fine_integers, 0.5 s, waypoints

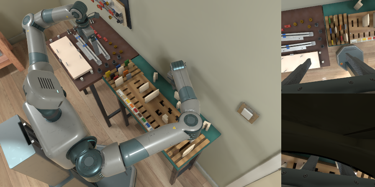R 714 -62 63, 14 1 -99, 10 -100 0, 55. L 418 413 272, 0 0 -100, 0 -100 0, 128. Base. Camera 144 -550 1200, 28 46 -84, 80 -60 -6
71425,-6197,6265,-31259,-1520,-2151,5533,41776,41259,27229,31399,10,-25,12800,0,0,0

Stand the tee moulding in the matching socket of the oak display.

71413,-6169,1934,-31257,-1515,-2150,5588,41791,41260,27226,31407,8,-34,12800,-9,-9,0
